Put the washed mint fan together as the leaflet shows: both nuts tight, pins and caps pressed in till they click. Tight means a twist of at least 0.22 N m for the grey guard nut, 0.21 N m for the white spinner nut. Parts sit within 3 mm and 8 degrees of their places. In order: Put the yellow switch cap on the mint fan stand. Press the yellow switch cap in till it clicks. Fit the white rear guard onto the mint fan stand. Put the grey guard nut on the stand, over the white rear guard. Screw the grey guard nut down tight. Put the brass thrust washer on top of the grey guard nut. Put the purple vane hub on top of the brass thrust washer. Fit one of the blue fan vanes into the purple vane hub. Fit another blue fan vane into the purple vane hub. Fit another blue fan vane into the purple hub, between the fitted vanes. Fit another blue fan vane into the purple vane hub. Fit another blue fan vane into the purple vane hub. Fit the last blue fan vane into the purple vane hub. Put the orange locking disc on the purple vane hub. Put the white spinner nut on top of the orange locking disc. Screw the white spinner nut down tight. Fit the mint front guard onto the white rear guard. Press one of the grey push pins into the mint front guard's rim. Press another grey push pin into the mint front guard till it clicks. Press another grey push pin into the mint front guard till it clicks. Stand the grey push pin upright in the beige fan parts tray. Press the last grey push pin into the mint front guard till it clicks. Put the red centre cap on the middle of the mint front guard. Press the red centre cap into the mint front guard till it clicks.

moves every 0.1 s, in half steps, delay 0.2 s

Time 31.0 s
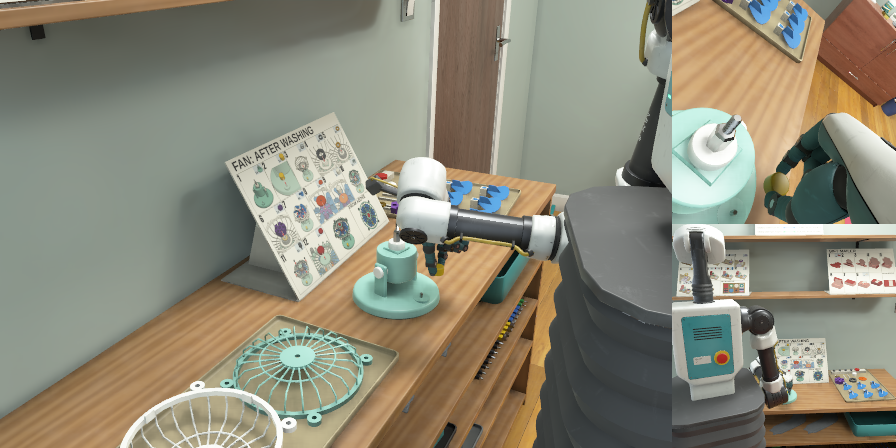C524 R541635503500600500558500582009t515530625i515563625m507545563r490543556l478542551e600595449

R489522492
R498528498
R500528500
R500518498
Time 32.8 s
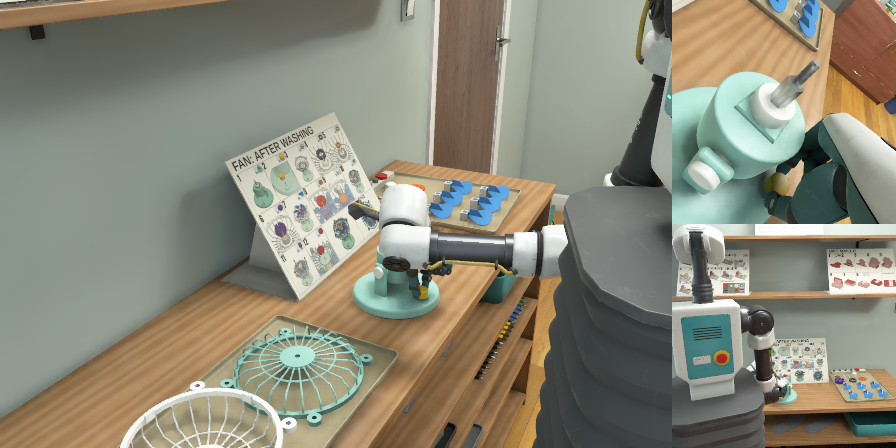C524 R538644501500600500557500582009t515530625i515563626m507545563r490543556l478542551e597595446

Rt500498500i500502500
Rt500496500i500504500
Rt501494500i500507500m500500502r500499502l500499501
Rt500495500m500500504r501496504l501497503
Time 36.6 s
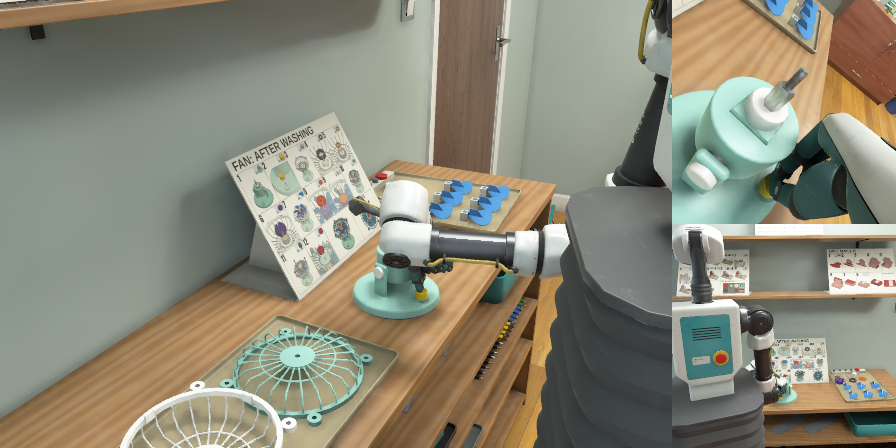C524 R538642501499600501557500582000t514541624i519550625m507544567r490540559l479539554e597595446

Rm500500497
Rm500501498r499501498l500501499
R503514496r499501499l500501499
R503498496
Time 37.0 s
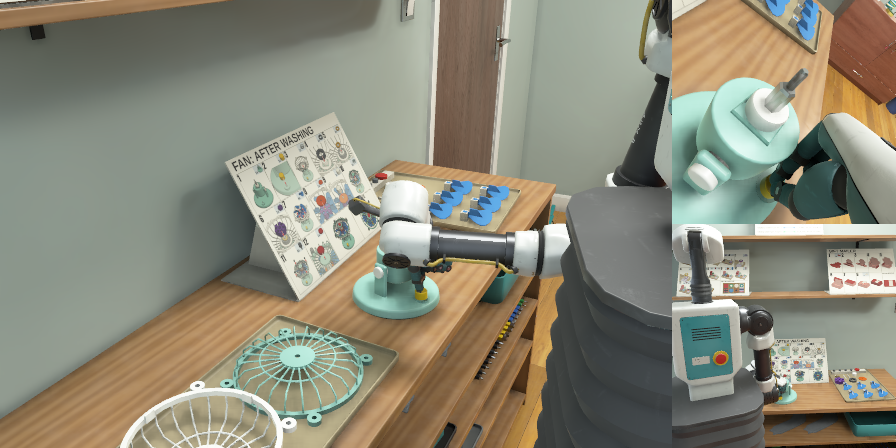C524 R538642501499600501557500582000t513541624i518550625m507544563r490541557l479540552e597595446

R503478496r500502499l500501499
R500458498
R501444496
R501444496
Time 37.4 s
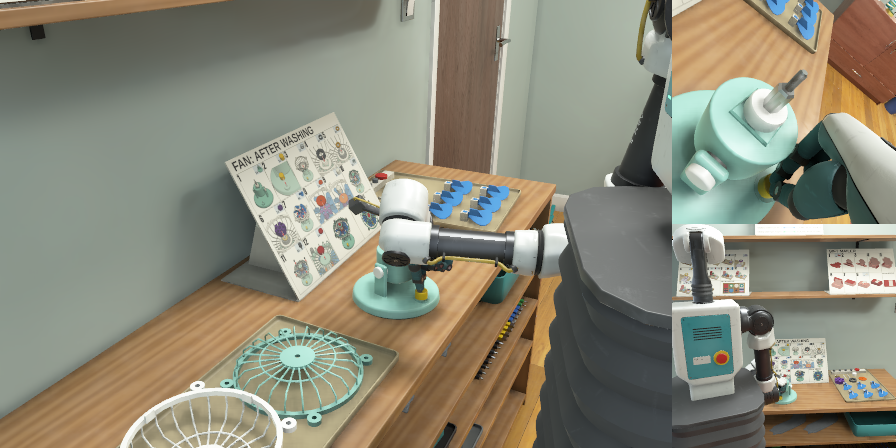C524 R538639501500600500557500582000t514541624i519550625m507545563r490543556l478542551e597596446

R500458498
R500478500
hold
hold
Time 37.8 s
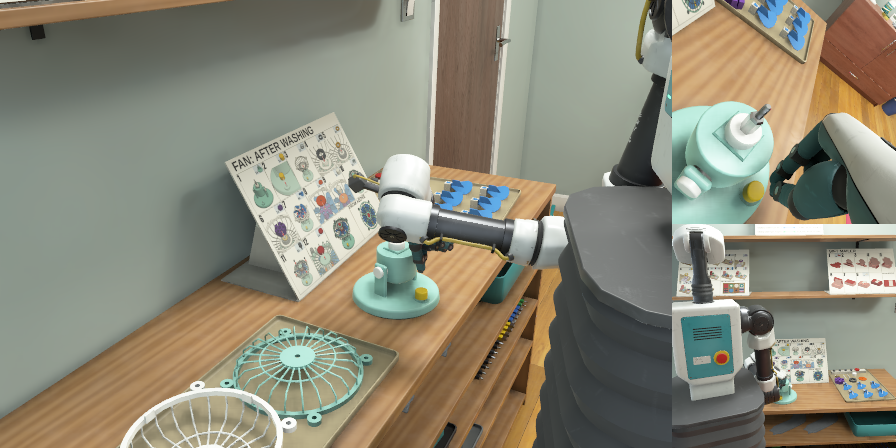C524 R538631501500600500557500582000t514541624i519550625m507545563r490543556l478542551e596595447

hold
Rt502512496i500489496
Rt501499500i499506501m500497510
Rt500478504i500526504m498507540r500499502l500499501
Rt500463503i504544502m499540558r500499504l501498503
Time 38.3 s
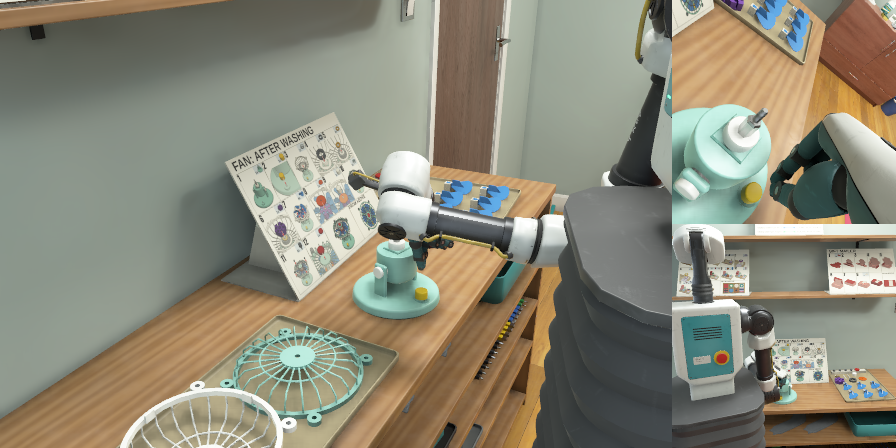C524 R538631501500600500557500582000t514540624i517554626m507542570r490543556l478542551e596595447

Rt501459499i506545497m499556547r500499506l501498505
Rt502473497m502551519r500499504
Rt501481496i503515496m502526502
Rt500489497m501512499r500500502l500500502
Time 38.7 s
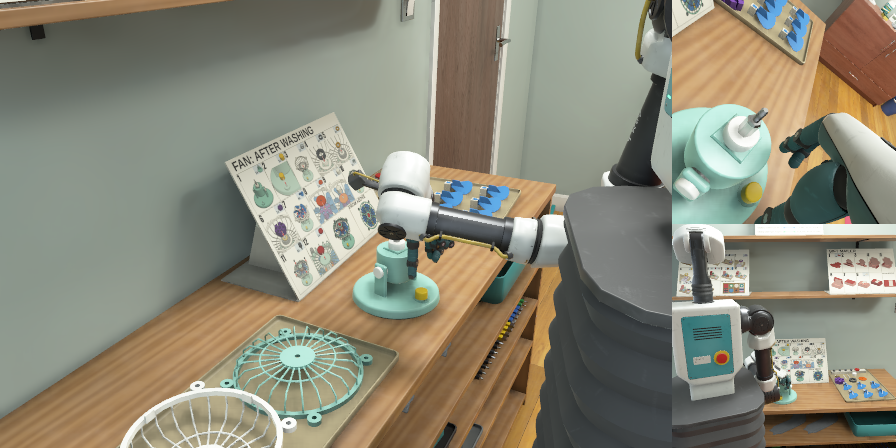C524 R538631501500600500557500582088t516496625i522599626m506599626r490541562l479540556e596595447

Rr500500502
Rr500500502l500500502
R498486502502494498500t500511501i501489500m500488500r500499503l500499502
R498464512505484497500t500516502m500488500
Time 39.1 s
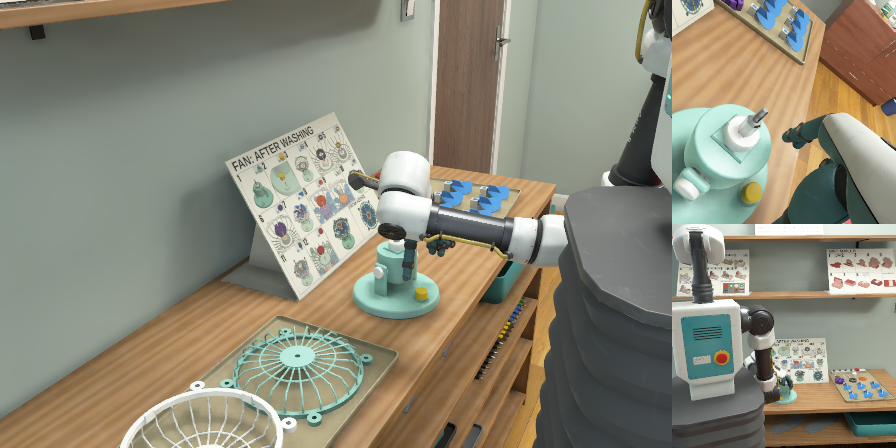C524 R538631501500600500557500582096t515488623i523604625m506605625r490541564l478539558e596595447

R494450519507480497500t500514501i500489500m500489500
R492452521507480497500t499511500i500489500m500488500
R475460524507480497500t499510500i500488500m500488500
R449466531507480497500t500511500i500489500m500488500
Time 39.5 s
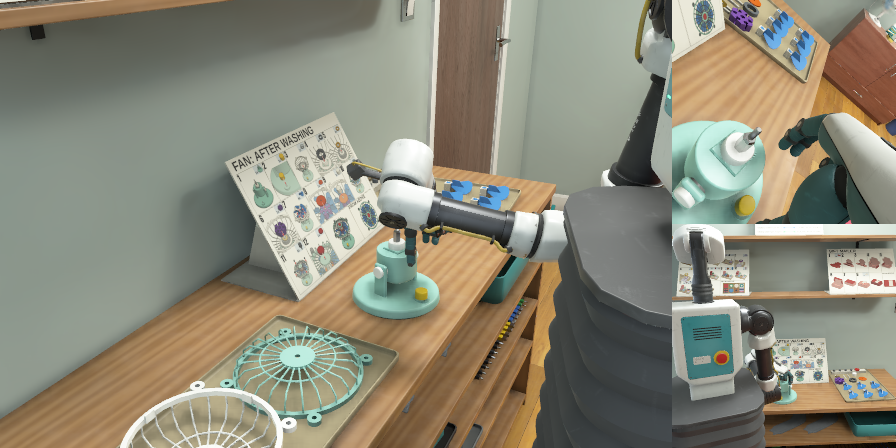C524 R537623504502600504547496588069t515505625i524589626m506590626r490540566l478539559e596595450

R425474532507480497500t500510500m500489500
R409484529507480497500t500507500i500495500m500495500
R408498513507478497500t500502500i500496500m500496500
R418508492508478500500t500501499m500497499
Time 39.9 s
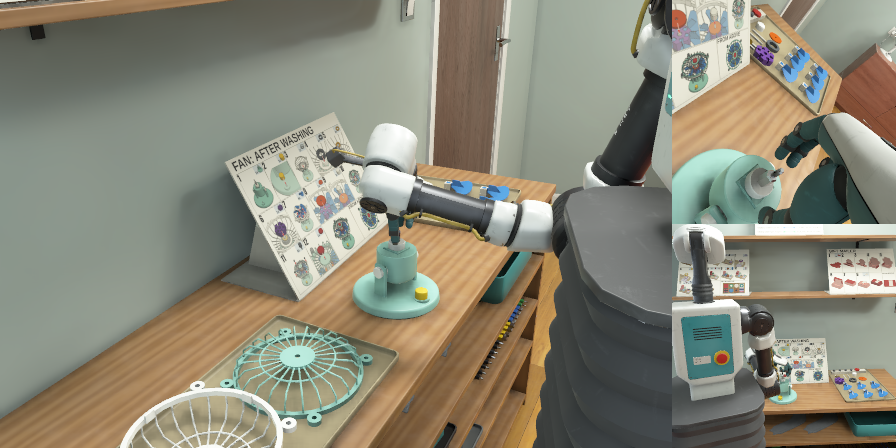C524 R521618512504600509531490594044t515518625i524576626m506576626r490540566l478539559e585592453

R430520470508474500500t501510498i499494499m500493498r500500498l501501499
R433530455508470500500t500501500i500499500m500499500r499500500l501500501
R440532450508470502500i500501500m500502501r500500501
R451526456506476501500r500500501l500500501
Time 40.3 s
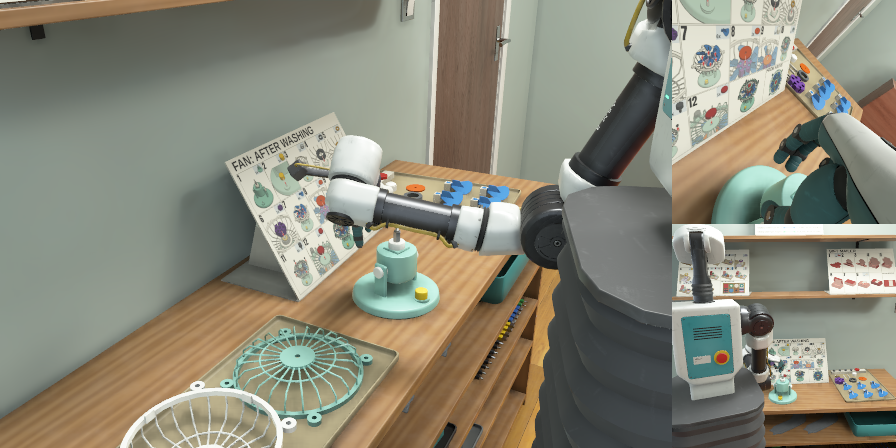C524 R508622508503599514515485598034t515523624i523572625m506571624r490540565l479539559e576590446

R467518471504484501500
R485508485
R499500496500498502500
hold
